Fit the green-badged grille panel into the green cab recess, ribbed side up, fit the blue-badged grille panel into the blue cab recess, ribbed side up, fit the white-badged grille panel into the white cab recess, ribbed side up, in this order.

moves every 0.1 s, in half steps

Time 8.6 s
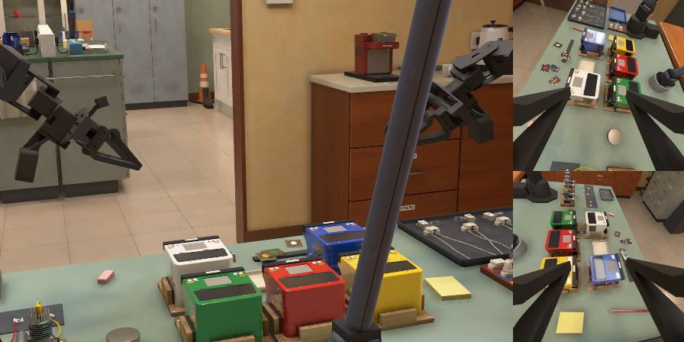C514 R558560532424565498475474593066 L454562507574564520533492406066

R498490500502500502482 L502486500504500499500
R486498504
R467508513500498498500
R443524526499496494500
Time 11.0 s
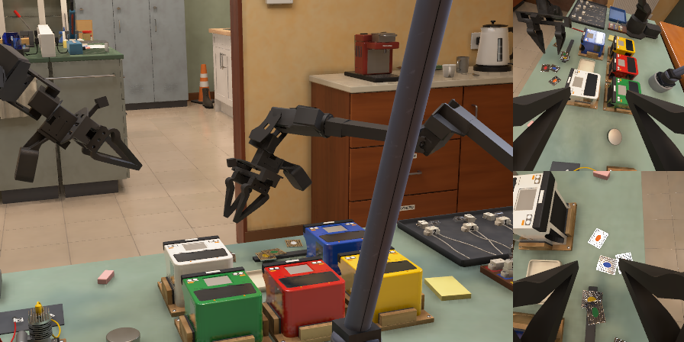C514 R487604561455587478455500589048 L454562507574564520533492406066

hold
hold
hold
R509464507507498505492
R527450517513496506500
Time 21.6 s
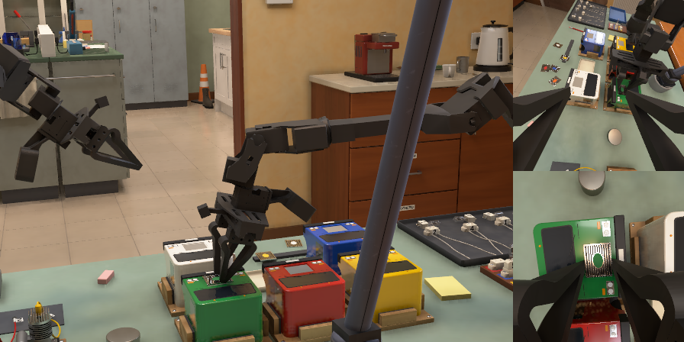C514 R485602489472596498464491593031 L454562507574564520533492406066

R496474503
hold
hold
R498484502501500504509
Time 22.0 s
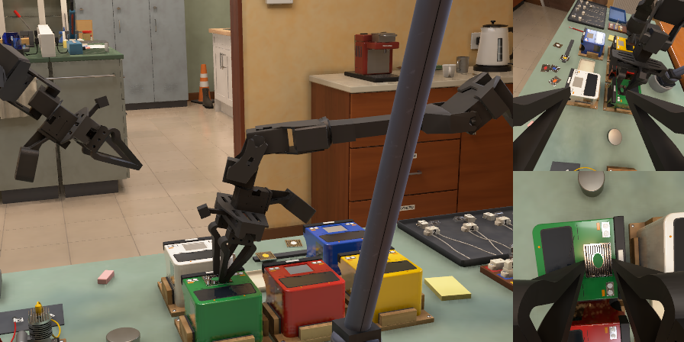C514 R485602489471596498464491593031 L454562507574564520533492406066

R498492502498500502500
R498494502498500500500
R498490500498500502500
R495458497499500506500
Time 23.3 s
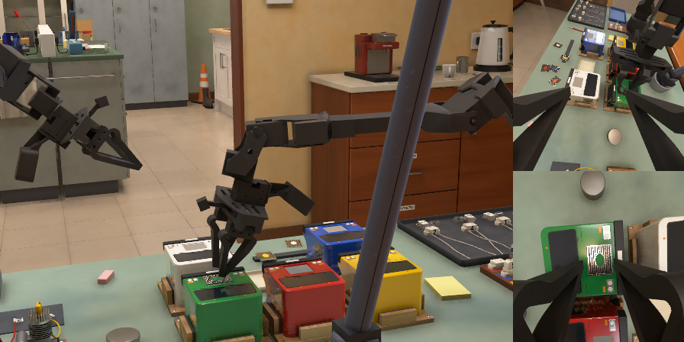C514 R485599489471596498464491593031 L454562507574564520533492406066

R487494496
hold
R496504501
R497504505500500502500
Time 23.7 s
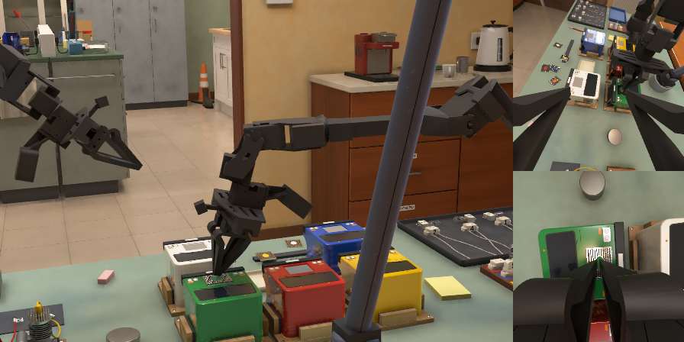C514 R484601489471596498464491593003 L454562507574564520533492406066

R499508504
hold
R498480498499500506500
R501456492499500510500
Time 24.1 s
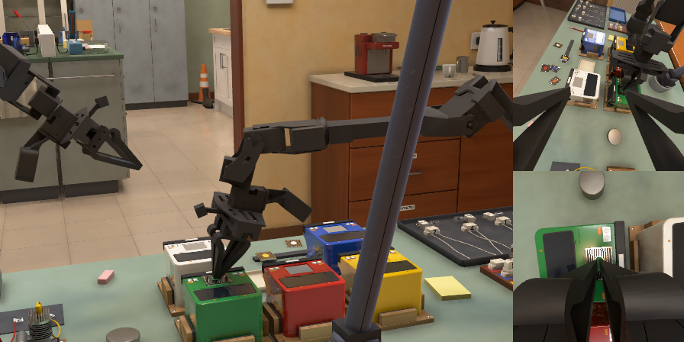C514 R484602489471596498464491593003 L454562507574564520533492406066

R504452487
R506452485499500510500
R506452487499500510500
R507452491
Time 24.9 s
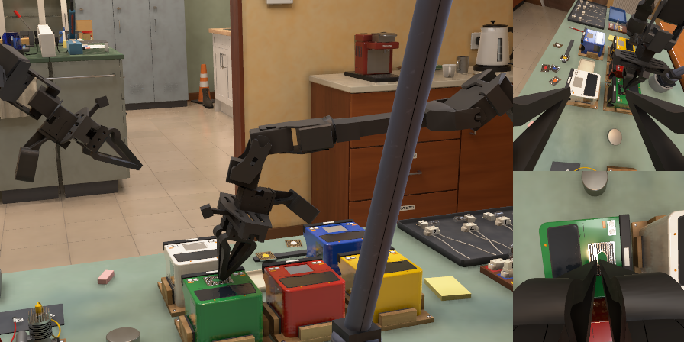C514 R486602488471596498464491593003 L454562507574564520533492406066

R503420506
R509414509497500510500
R512410513
R514412516
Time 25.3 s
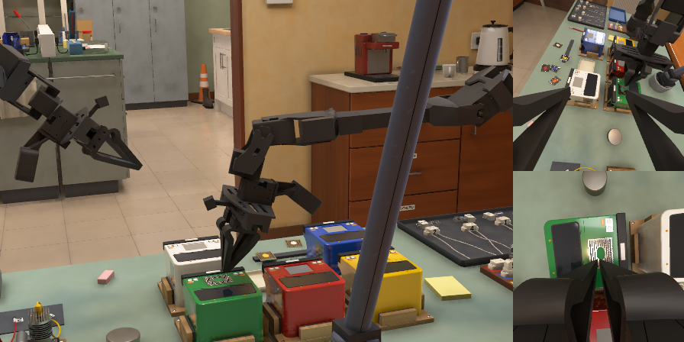C514 R488598489471596498464491593003 L454562507574564520533492406066

R514422514
R512430513
hold
hold
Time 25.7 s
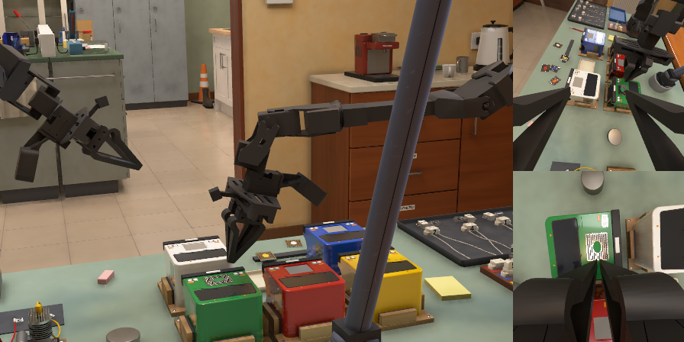C514 R490596490471596498464492593003 L454562507574564520533492406066

R503442504
hold
hold
hold
R500424514498502514540
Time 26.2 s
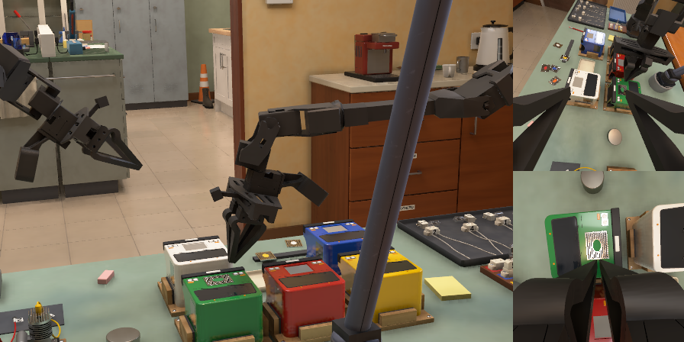C514 R490596490472596498464492593003 L454562507574564520533492406066

R500410530498504516540
R503414566497508519540
R506432600497512521540
R507452624497514523500
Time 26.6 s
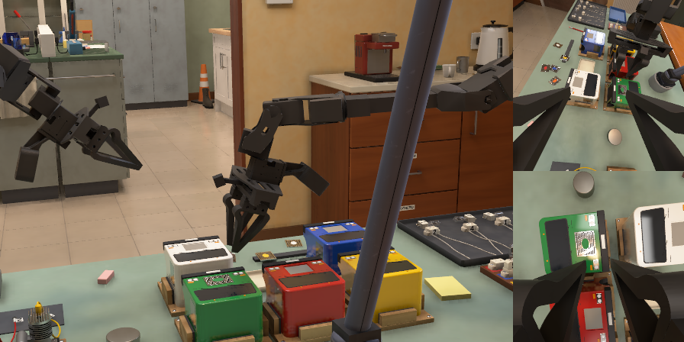C514 R490593497469595497467492594033 L454562507574564520533492406066

R507466636497516523500
R507472636495516523500
R504476633495516523500
R504480619497516521500
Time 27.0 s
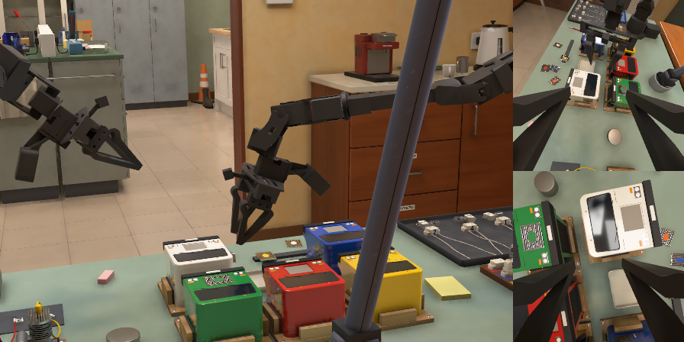C514 R491596515464593497474492596055 L454562507574564520533492406066

R503486598498514516500
R503494582498512512500
R500502575497510510500
R499502581500510512500
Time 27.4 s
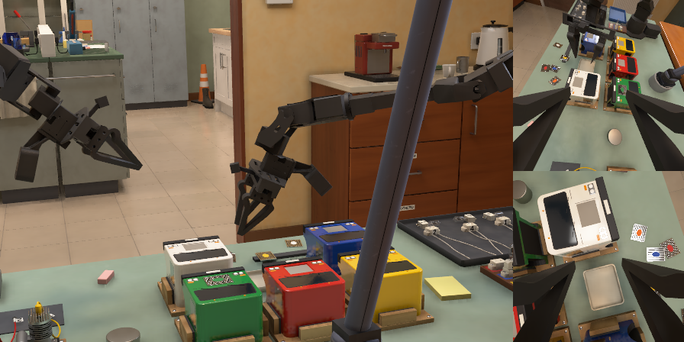C514 R492597532457590499481493598055 L454562507574564520533492406066

R498502587500510512500
R497498581500510512500
R497496567499508510500
R494490545
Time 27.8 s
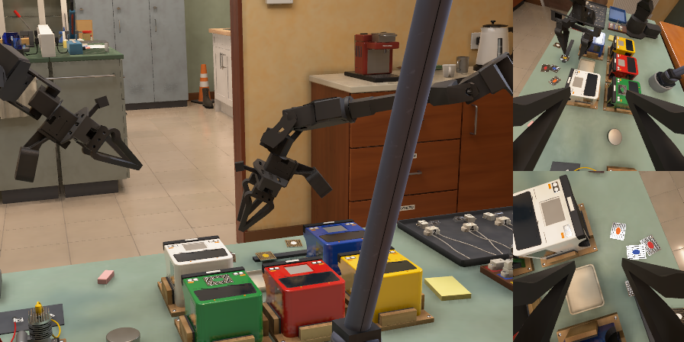C514 R492600544454589500486493599055 L454562507574564520533492406066

R492486527501504508500
hold
hold
hold
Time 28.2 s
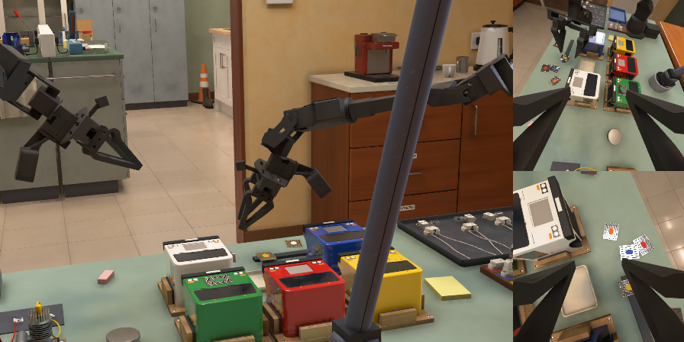C514 R492601546453588501488493599055 L454562507574564520533492406066

R486492518503500504493
R480500533504500501500
R471512552506498501500
R465522565506498499500
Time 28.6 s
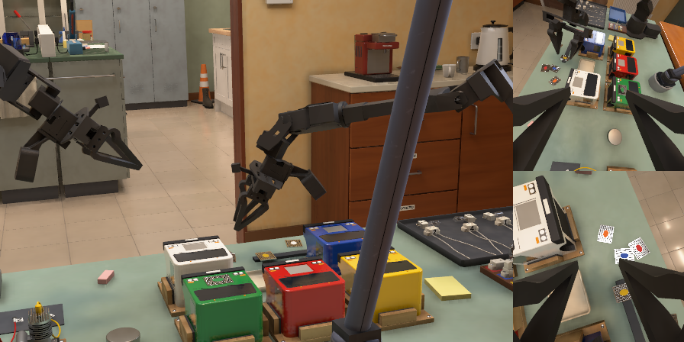C514 R490602549453588501487492599048 L454562507574564520533492406066

R458530574508500499500
R454538577508500501500
R455540569507500505500
R459538554505500507500
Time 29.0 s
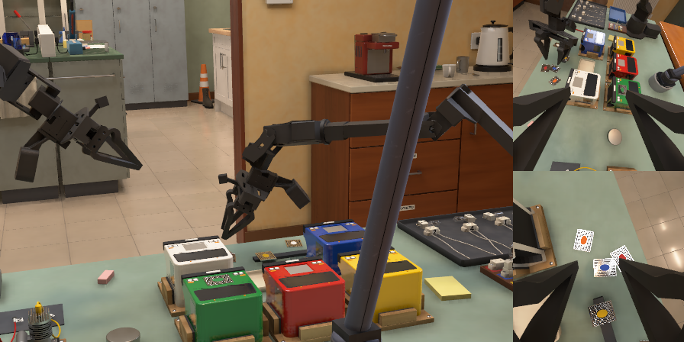C514 R483611561454589504486488598048 L454562507574564520533492406066

R470530534505500505500
R482522517504500499500
R489508508
R493496505504498499500
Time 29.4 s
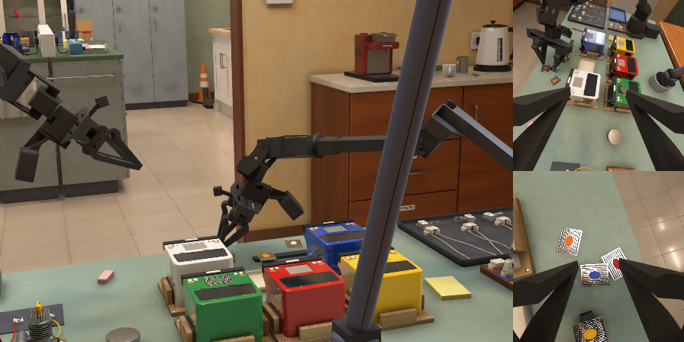C514 R481617564455589505486487598048 L454562507574564520533492406066

R492488501
hold
hold
R492458499503498508500
R492440497506498511500
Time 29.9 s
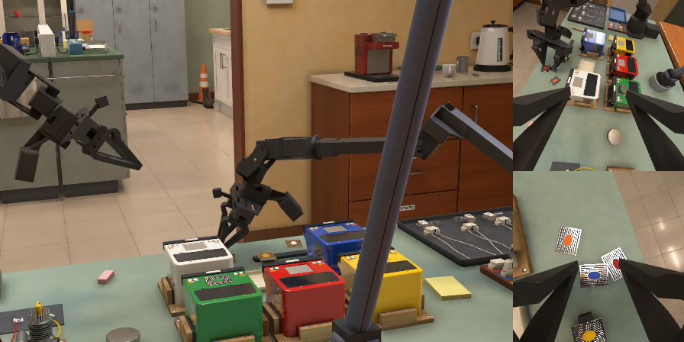C514 R481618564456589505486487598048 L454562507574564520533492406066

R493442495
R494444497
R492440497
R492446499
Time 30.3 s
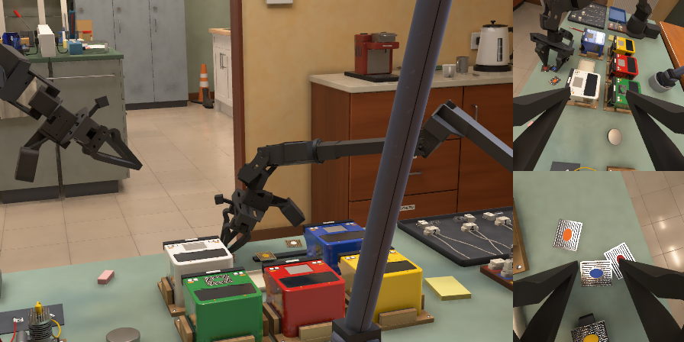C514 R482621563456590505486487598048 L454562507574564520533492406066

R494462499505498509500
R494474497503498508500
R492470499
R492470499
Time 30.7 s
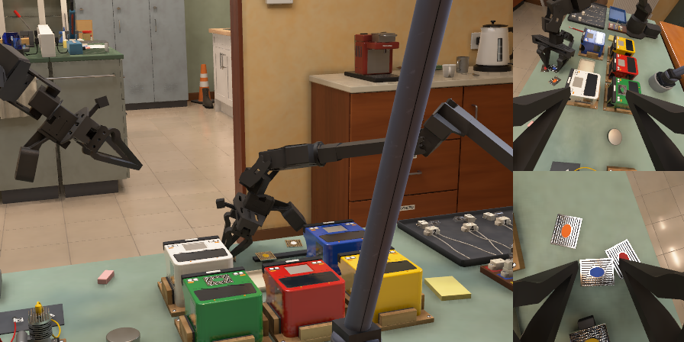C514 R483623563456590505485487598048 L454562507574564520533492406066

hold
R492470499503500506500
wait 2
R492470499503500506490
hold
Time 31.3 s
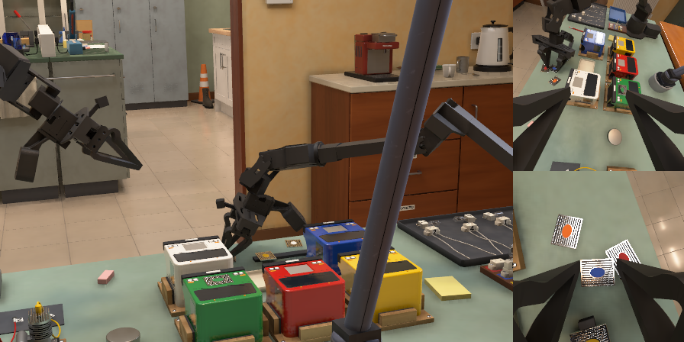C514 R483623563456589505485487598040 L454562507574564520533492406066

hold
R494470499503500506496
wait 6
R490426503503494510500
R491384505504486516500
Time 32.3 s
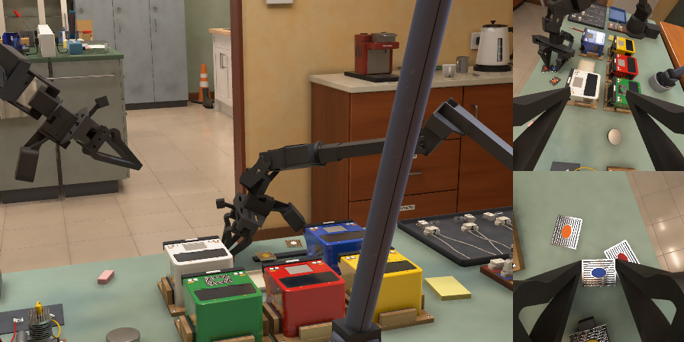C514 R483623563455589505485487598039 L454562507574564520533492406066

R502360500502466518500
R516340498501448522500
R536332497501434520500
R553340493500426516500
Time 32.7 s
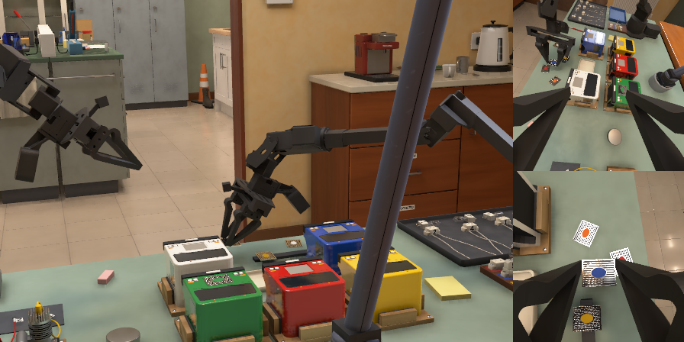C514 R486613561453588492461488591039 L454562507574564520533492406066

R569354490503424510500
R579364487505422505500
R587372486512424500500
R591382484516424496500
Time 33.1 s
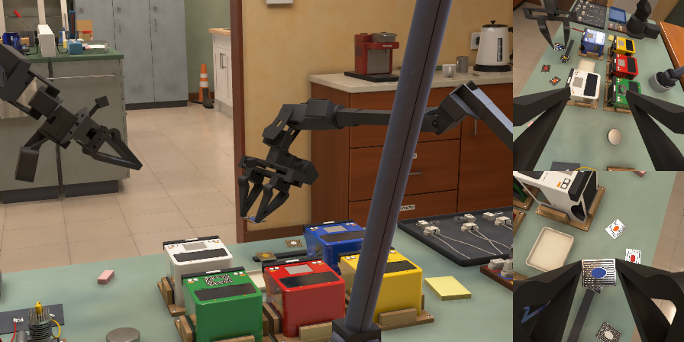C514 R498602559464589472426491566039 L454562507574564520533492406066

R594390481516424496500
R600396478514422496500
R602398478512422498500
R602400476510422499500
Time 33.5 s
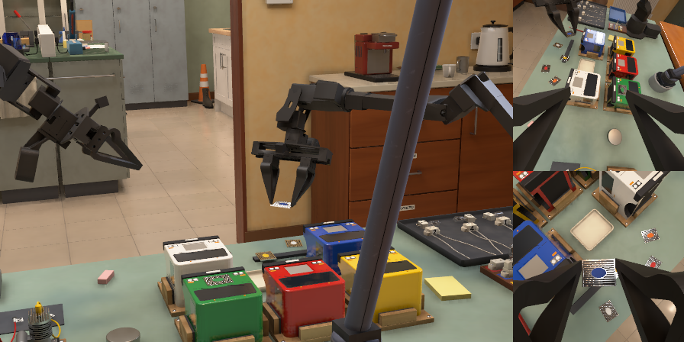C514 R513594555484592464404494528039 L454562507574564520533492406066

R603406474510422499500
R601418472510422501500
R590442476510428503500
R572470480510436503500
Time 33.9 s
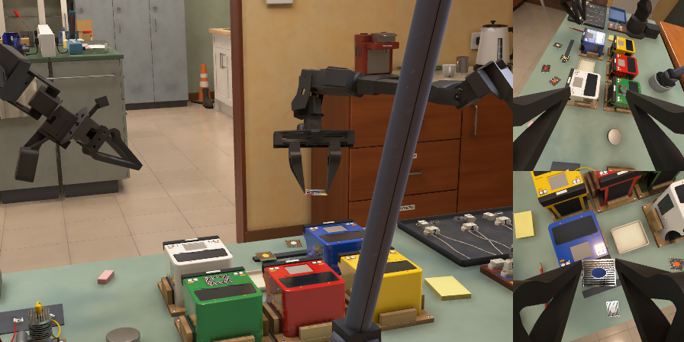C514 R527589552501593462401497490039 L454562507574564520533492406066

R549502487506450501500
R527524492504462497500
R512518496504476499500
hold
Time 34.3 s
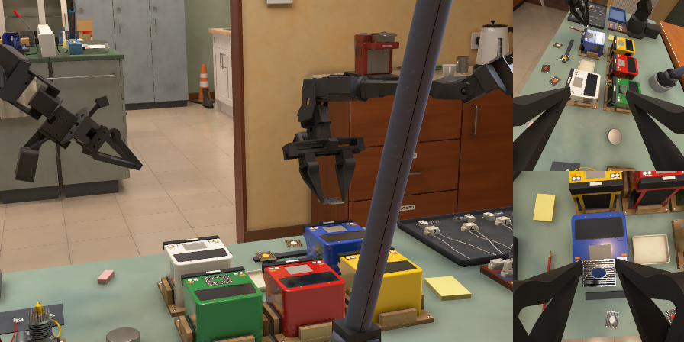C514 R535593551513593466407499462039 L454562507574564520533492406066

R500502498
R500498498500496502500
hold
R498494498
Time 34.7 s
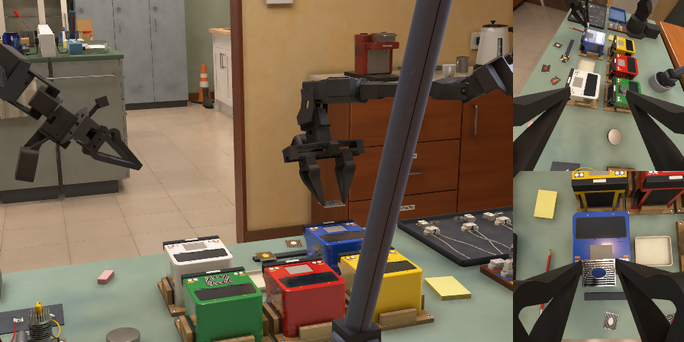C514 R535594550514593466408500460039 L454562507574564520533492406066

hold
R498492498
R499480490503500506500
R498470482503502508500
R500476472
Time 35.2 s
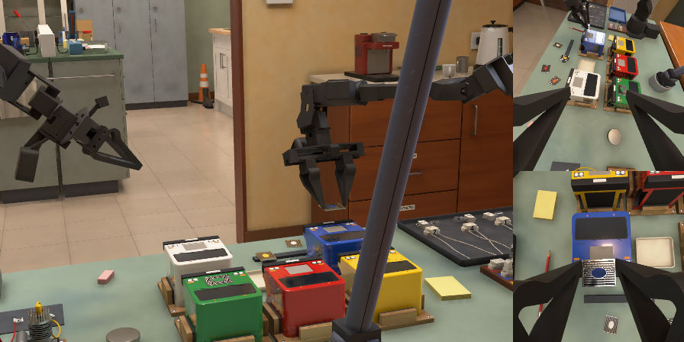C514 R535595549515593466408500460039 L454562507574564520533492406066

R499480466503502510500
R501484465
R500494470503502510500
R501506478501500506500
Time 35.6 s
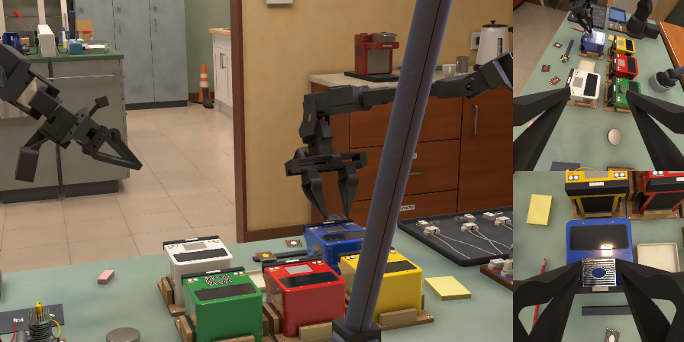C514 R536599544515592465408500461039 L454562507574564520533492406066

R500514486498500502500
R499508492
R497502496
hold
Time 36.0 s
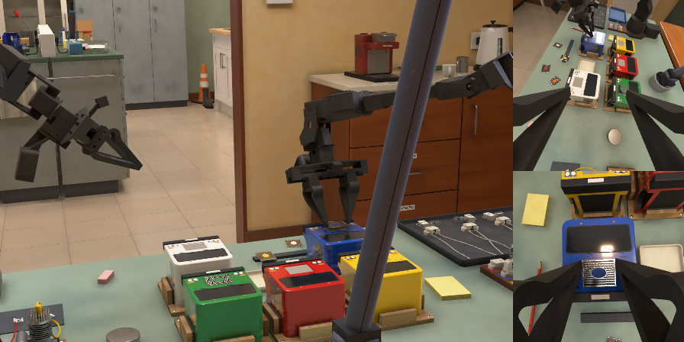C514 R536602544515592464408500461039 L454562507574564520533492406066

R498496498
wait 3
R498496500502498502500
R498498502
R498500502504498501500
R496502503
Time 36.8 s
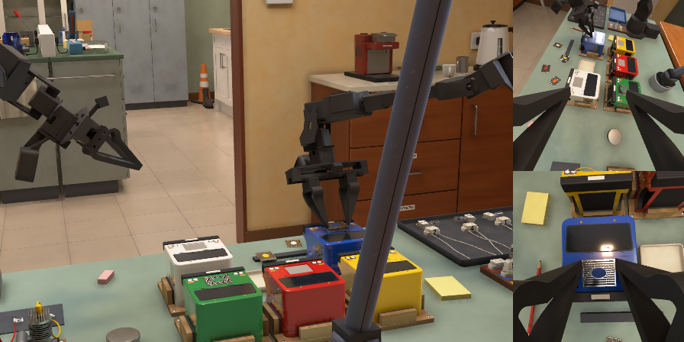C514 R536602544515592465408500460039 L454562507574564520533492406066

R498502500
R498504500
hold
hold
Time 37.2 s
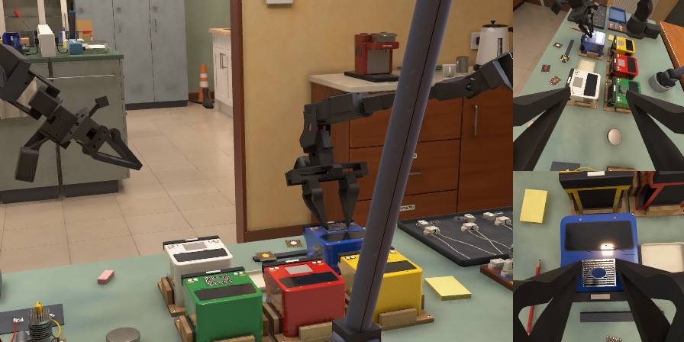C514 R536603544515593466408500460039 L454562507574564520533492406066

hold
R498498500
R498498500500500502510
R498498498500500502509
hold
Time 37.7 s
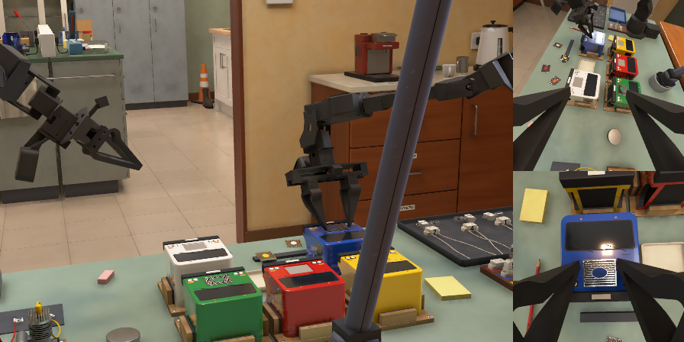C514 R536603544515593466408500460044 L454562507574564520533492406066

R495498497498500502500
R495492497
R492470497503500508500
R490448497505500509500
R490440499506500511500
R492438501
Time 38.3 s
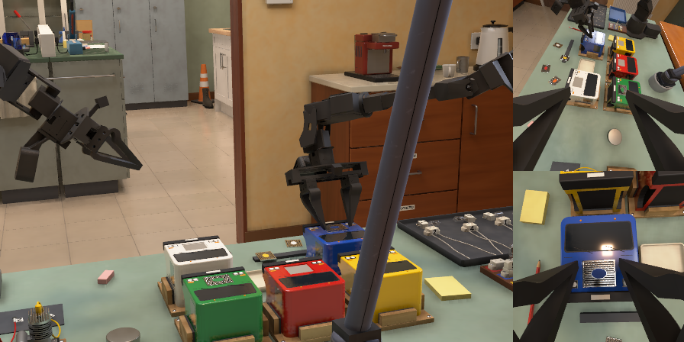C514 R536602544515593465408500460048 L454562507574564520533492406066

R492440501
hold
hold
hold
